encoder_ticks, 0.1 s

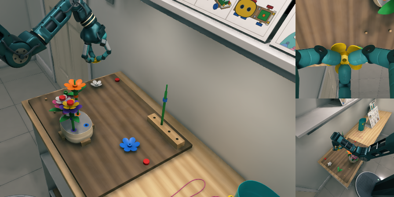R joints -14 26 96 -28 -92 -141, 546 62 1060, 0 1 -100, -83 56 1, 12, tips 0 -15 136, 13 7 136, -11 7 136. Torso joints 840. Base. Camera 119 -850 1634, 49 62 -61, 82 -58 7
1892,2340,3145,1731,998,443,12,0,-15,136,13,7,136,-11,7,136,840,0,0,2048

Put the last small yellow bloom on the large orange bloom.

1903,2294,3247,1684,904,470,0,0,-6,129,0,2,127,1,2,128,840,0,0,2048
